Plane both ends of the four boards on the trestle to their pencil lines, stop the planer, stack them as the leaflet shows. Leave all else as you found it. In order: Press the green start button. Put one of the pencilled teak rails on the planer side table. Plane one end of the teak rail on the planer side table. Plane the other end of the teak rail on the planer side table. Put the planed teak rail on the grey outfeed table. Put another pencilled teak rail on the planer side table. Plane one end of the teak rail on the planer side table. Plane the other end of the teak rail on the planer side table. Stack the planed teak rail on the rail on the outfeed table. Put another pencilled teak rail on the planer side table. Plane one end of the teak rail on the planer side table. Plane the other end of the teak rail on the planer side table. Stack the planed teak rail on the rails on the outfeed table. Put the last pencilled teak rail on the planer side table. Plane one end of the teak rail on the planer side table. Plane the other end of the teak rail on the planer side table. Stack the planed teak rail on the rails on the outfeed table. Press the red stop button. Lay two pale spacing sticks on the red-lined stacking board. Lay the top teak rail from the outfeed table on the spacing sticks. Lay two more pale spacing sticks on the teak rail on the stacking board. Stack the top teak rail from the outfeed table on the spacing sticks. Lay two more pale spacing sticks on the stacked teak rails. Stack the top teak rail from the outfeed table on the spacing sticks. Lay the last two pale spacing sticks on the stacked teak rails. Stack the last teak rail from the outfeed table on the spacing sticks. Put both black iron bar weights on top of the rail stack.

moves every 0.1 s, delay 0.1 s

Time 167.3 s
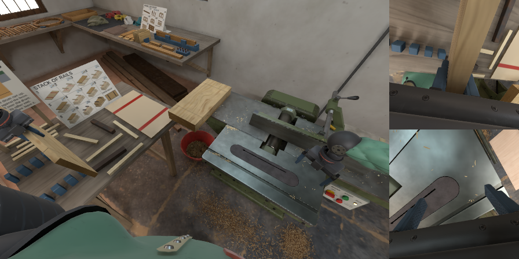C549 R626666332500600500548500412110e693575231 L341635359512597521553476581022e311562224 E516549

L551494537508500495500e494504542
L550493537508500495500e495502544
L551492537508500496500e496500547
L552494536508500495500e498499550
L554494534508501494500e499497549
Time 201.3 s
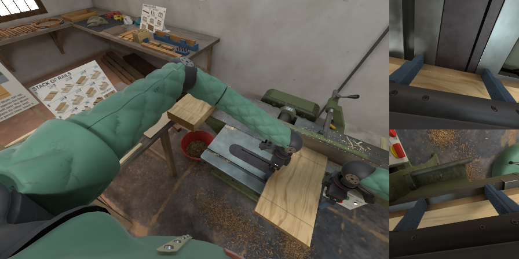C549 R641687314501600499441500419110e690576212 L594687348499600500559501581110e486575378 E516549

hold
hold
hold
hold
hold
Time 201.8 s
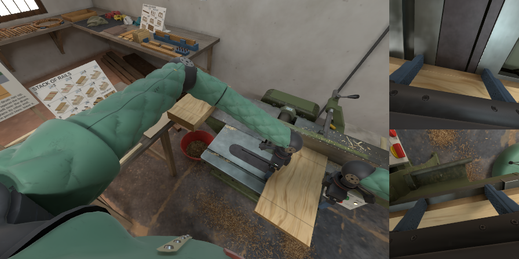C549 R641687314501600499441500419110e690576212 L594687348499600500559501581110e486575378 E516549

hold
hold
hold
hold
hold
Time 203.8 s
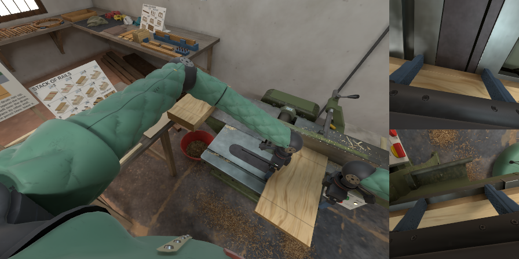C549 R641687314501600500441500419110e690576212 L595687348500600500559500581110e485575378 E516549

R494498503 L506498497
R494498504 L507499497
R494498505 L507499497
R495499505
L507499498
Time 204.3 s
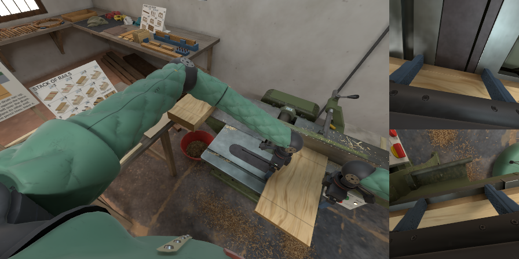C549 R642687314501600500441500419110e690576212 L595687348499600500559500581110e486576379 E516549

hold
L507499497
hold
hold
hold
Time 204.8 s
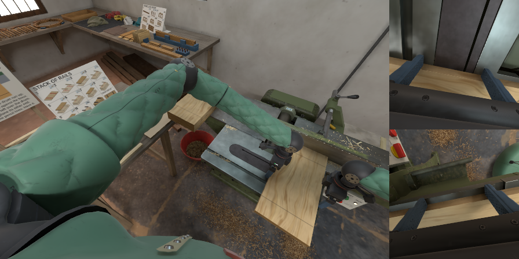C549 R642687315501600500441500419110e691576213 L596687349499600500559500581110e487576379 E516549

hold
hold
hold
R493498506 L505499497
R492498507 L504499498
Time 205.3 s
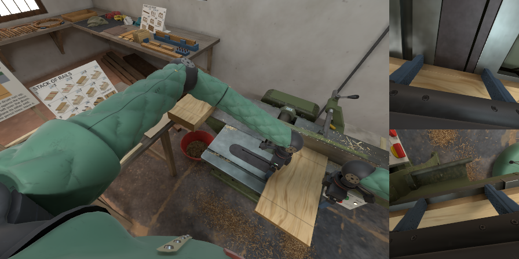C549 R642687315501600500441500419110e691576213 L596687349499600500559500581110e487576379 E516549

R489498509 L501499500
R487498511 L498499502
R485498512501500501500 L496498503
R485498512 L496498502
R485498511 L497498502
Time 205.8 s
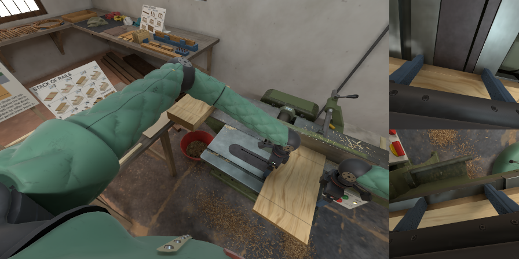C549 R639687317501600499441500419109e689578215 L593687351499600500559500581110e483576380 E516549

R486498511 L497498501
R486498511 L498498501
R486498511 L498498501
R485498512 L496498502
R484498513 L495498503
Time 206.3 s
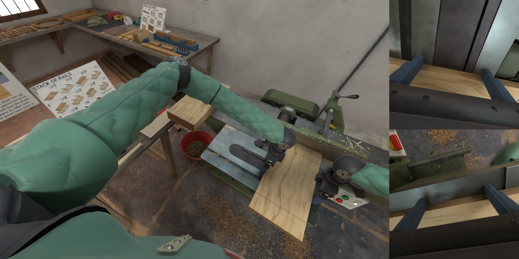C549 R636687318502600499441500419110e689580218 L590687353499600500559500581110e480575381 E516549

R483498513 L494498504
R482498514 L493498504
R483498513 L494498504e499501500
R483498513 L494498504
R482498514 L494498504
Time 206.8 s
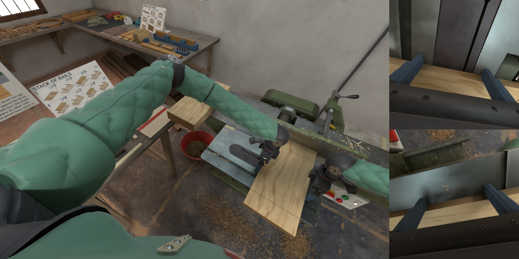C549 R631687322502600499441500419110e689583223 L585687356499600500559500581110e475574382 E516549

R481498514 L493498505
R480498515 L491498506
R479498516 L490498507
R478498517 L489498508
R478498517 L489498507
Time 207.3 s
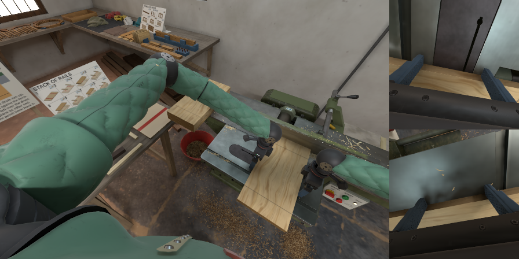C549 R625687327502600499441500419110e687587229 L578687361499600500559500581110e468574384 E516549

R478498517 L489498508e492499502
R478498517e495509523 L490498507
R478498517 L489499507
R478498517 L489499507
R478498517 L489499507
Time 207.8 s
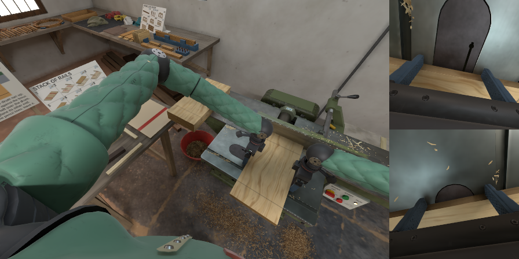C549 R618687332502600499441500419110e686590237 L572687366499600500559500581110e461571386 E516549

R478498517 L489499507
R478499517 L490499507
R478499517 L489499507
R478499517 L490499507
R479498517 L490499507e495501500
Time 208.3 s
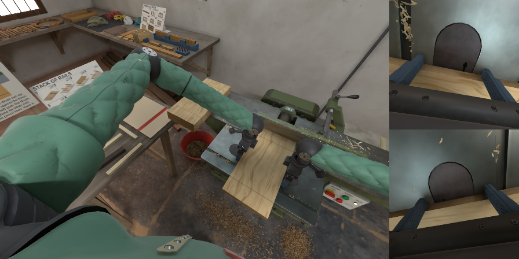C549 R611687338502600499441500419110e684595245 L564687372500600501559500581110e454570387 E516549

R479498517 L490499507
R478498517 L490499507
R478498517 L489499508
R478498517 L490499507
R478498517 L489499507
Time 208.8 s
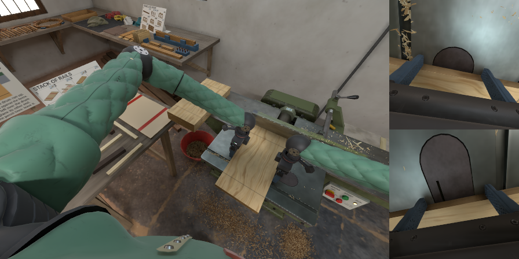C549 R603688343502600499441500419110e680599253 L557688378499600500559500581110e446570388 E516549

R478498517 L490499507
R479498517 L490499507e494501500
R479498517 L490499507e493501500
R478498517 L489499507e493501500
R478498517 L489499508
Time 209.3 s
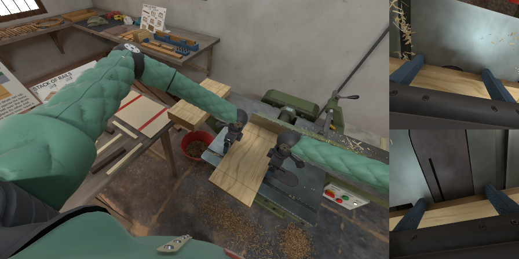C549 R595687349502600499441500419110e677602260 L549687383500600500559500581110e440568388 E516549

R479498517 L490499507
R478498517 L489499508
R479498517e488506522 L490499507
R478498517 L489499508
R479498517 L490499507
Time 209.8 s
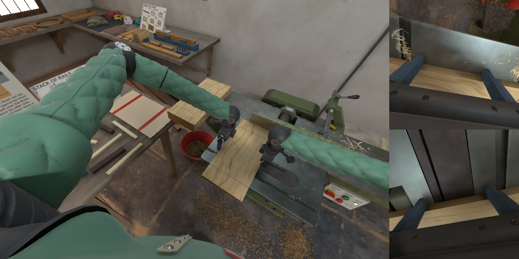C549 R587687355502600499441500419110e673605268 L541687389499600500559500581110e433566387 E516549

R479498516 L491499507
R480498516 L491499507
R480498516 L491499506e494502499
R482498514 L493499504e499499500
R486498512 L497499502e501502500
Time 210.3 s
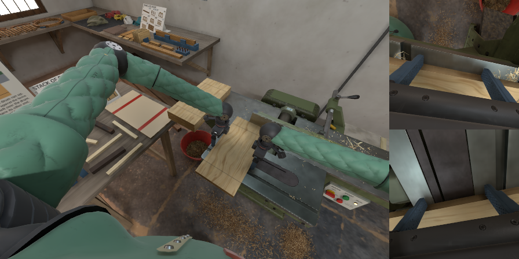C549 R580687360501600499441500419110e668608275 L534687394499600500559500581110e426566387 E516549

R490498509 L501499499
hold
hold
hold
hold
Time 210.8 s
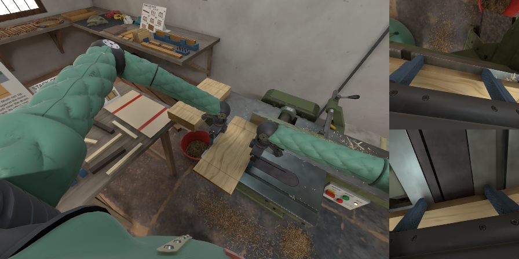C549 R578687361501600499441500419109e667608277 L532687396499600500559500581110e425565386 E516549

hold
hold
hold
hold
R490497506 L505497494
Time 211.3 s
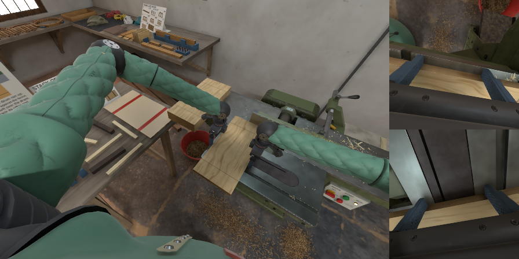C549 R578687361501600499441500419109e667608277 L532687396499600500559500581110e425565386 E516549

R487492507 L504492493
R482471508 L500471494
R477447510 L495448496e484476499
R470437514e495492516 L488438500e478469497
R463443519e483487536 L482445505e475475495
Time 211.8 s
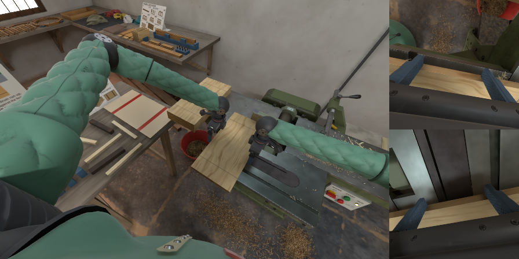C549 R574677361502600498441500419109e666605278 L528677396498600501559500581110e418558384 E516549

R453464529e471492550 L471465515e470488493
R444484539 L462486525e469500492
R439493543 L457496530e469504491
R439494543 L457497530e469506490
R440494541 L459497527e472508490
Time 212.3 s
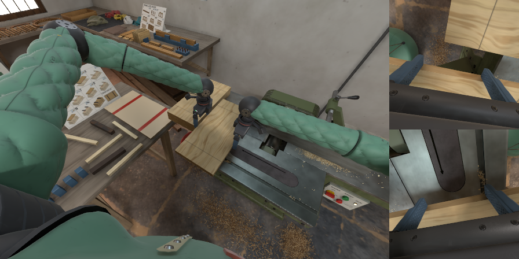C549 R554665376502600498441500419109e653604300 L508664411499600501559500581110e400550380 E516549

R442491542 L460494528e477506491
R448492545 L466494531e488506495
R455493551e466504524 L473495538e498508499
R466493559e447497536 L485495546e512511505
R477494564e447492534 L496495552e525514511
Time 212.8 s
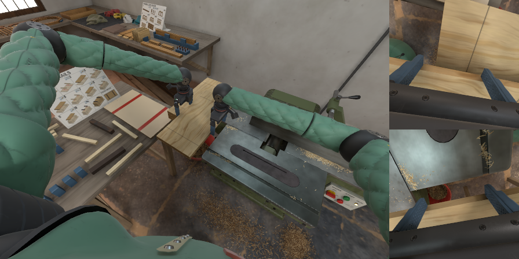C549 R531664398502600499442500419109e630605320 L484663432499600501558500581110e387549374 E516549

R490494565e453490529 L509496553e538517516
R500494564 L519497552
R507492563 L526495551e556522518
R509492561 L529495550e565524518
R511492562 L531494550e572530516
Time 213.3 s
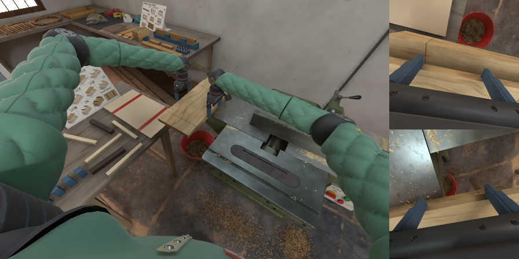C549 R530665427502600498442499419109e611599332 L483664460499600500558500581110e402555379 E516549

R509494558 L529496546e577535513
R503503541 L523506529
R497511521 L517514510
R493508508 L513512497
R492498504 L512501492
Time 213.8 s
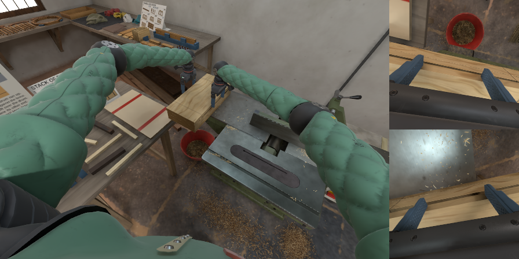C549 R538668452502600498442500418109e593596339 L491668486499600500558500582110e427566383 E516549

hold
R492497503 L512498492
hold
hold
hold
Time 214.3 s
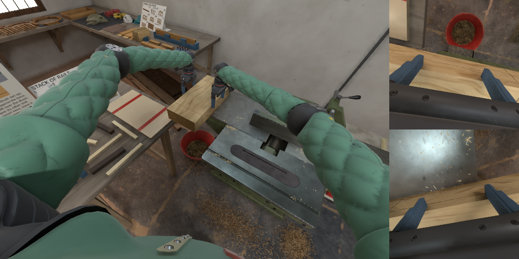C549 R538670454502600498442500418110e593596340 L491670487499600501558500582110e429568384 E516549

R500496497 L503498499
R508494492 L496495504
R509484492 L493485504
R507474493501501501460 L495472499e509497501
R510467483502503501460e519491497 L492461486500495499500e490482501
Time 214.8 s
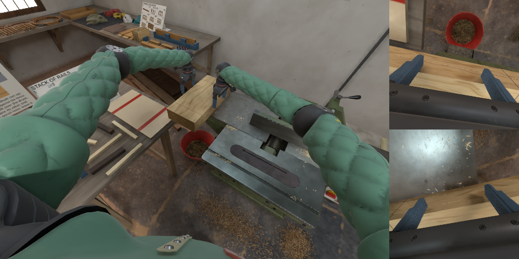C549 R540669452501600500441500419110e598596338 L490669489500600500559500581110e428568384 E516549

R522468469503506502460 L484456473500489500500
R532481458504509503460 L477465459500484500500
R538497450504511504460 L472477448499480499500e449483488
R541506448504512504460 L468485444499477499500e448486483
R540508448504512504460 L468486445499477499500e451487481
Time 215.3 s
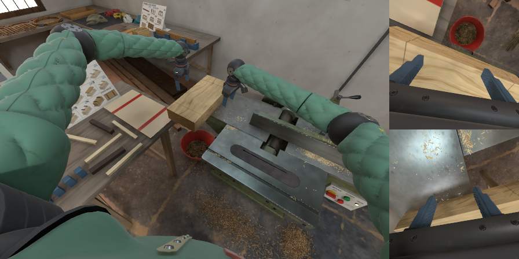C549 R552657436497600507432503427068e626596326 L480651473501600501539499592110e402551380 E516549

R541509447504512504460 L467487444498477499500e453489479
R541507447504512504472 L468485444498477499500e455490477
R540506447504511504500 L470486444498477499500e460493477
R541507447504511504500 L471485443498476500500e461494475
R542506447504512503500 L471484442499475500500e460497472
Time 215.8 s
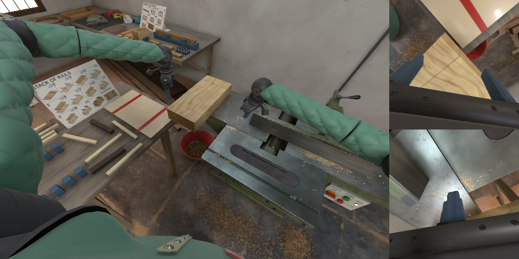C549 R573660408493598517417504444000e655603298 L463644444504600501497499600110e371541366 E516549

R541505448504512503500 L473484442499474500500e461498470
R541505447504512502500 L473485441498473500500e465498470
R541505449503511502500 L474485442498473501500e468500470
R542504450503512502500 L476484442499473501500e467504467
R543504449503512502500 L477484441499472501500e468505465
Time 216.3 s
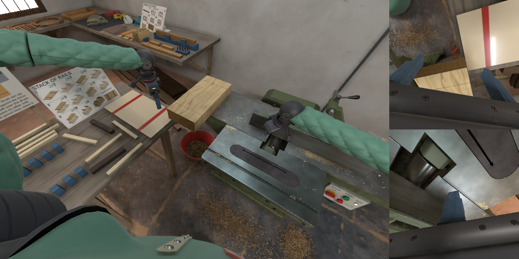C549 R595664381493596526407503464000e675603266 L448636414503600502451500587110e346539347 E516549

R544504448503512501500 L477483440498471501500e469507463
R544503448503512501500 L477482439498471501500e470509461
R542502449503512500500 L478483440498472501500e472511460
R543501450502512500500 L479484443498473502500e477512463
R543502450502512500500 L484488455499478502500
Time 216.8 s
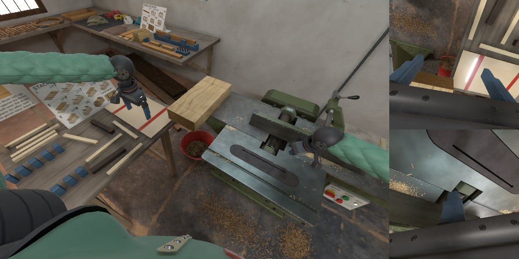C549 R618666354499594534401503487000e688592232 L436627383502600502414501551110e327544323 E516549

R544501450502512500500 L489491470499485501500
R544502450502512499500 L494496484499492501500
R545501450502512499500
R543501450501512500500
R544501449501513499500
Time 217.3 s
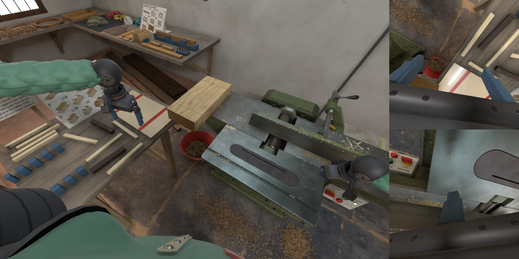C549 R642667328507593537401504509000e692572202 L431623370499600501404499528110e320549313 E516549

R543500448502513499500
R543499448502512499500
R543499449502512499500
R543503452502512499500e490467473 L499499499
R537520467506511498500
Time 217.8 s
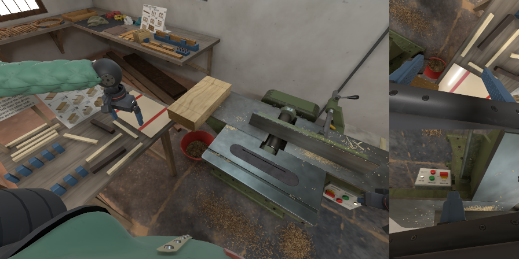C549 R666667300517591537406505533000e688546180 L431623370499600501404499528110e320549313 E516549

R529538485510510496500
R521551499512508494500
R516556510513506493500
R513560515514505493500
R512559515515505492500
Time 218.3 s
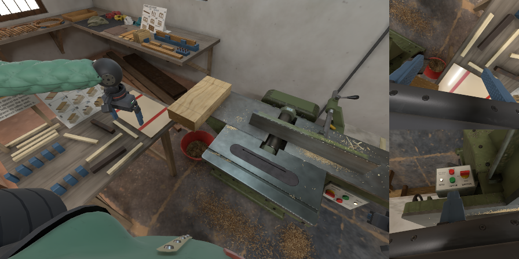C549 R681688293531582548413504549000e689553182 L431623371499600501404499528110e321549313 E516549

R511558515515505492500
R511558515515505493500
R512556517513505494500e494562535
R514552520510504495500e492555534
R516546525506502497500
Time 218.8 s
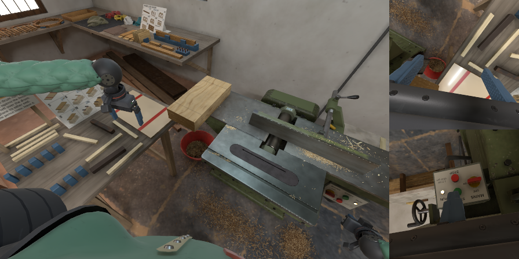C549 R689721301545563564418501557000e689583199 L431623370499600501404499528110e320549313 E516549

R517539526502501498500
R514528521501501499500
R509519515
R504509508
R500502503
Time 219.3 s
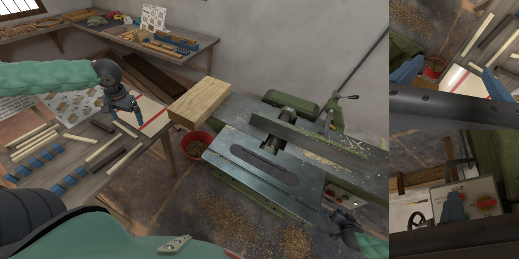C549 R697740312548557566419500559000e685602210 L431623370499600501404499528110e320549312 E516549

hold
hold
hold
hold
R500498499
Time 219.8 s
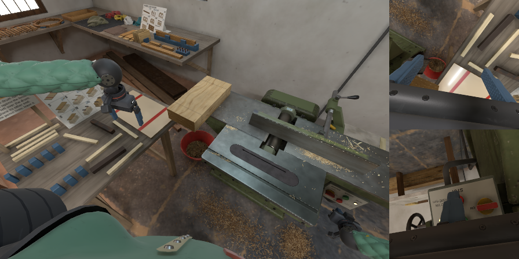C549 R697741313548557566419500559000e684603211 L431623370499600501404499528110e320549312 E516549

L500499499
hold
hold
hold
hold
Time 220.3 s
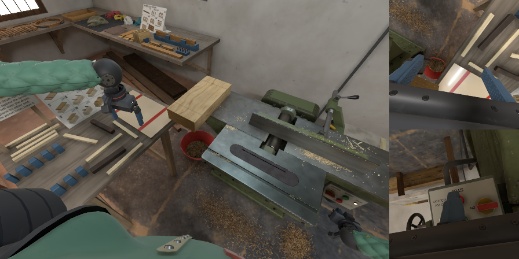C549 R697741313548557566419500559000e684602211 L431623370499600501404499528110e320549313 E516549

hold
R504499505
R508499512
R512499518
R513499521
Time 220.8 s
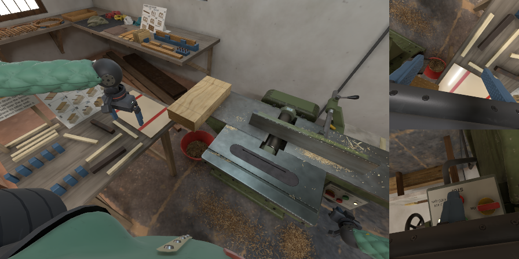C549 R699741315548557566419500559000e684603212 L431623370499600501404499528110e320549313 E516549

R511498518
R507498512e499503512
R505498506
R504498504
R501498500
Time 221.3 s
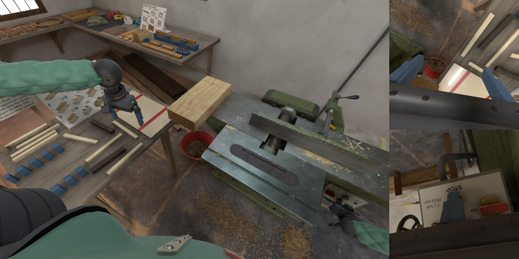C549 R704742323548558566419500559000e684605217 L431623370499600501404499528110e320549312 E516549

R497498494
R489498484
R484498477
R485498478 L499499498
R489498485
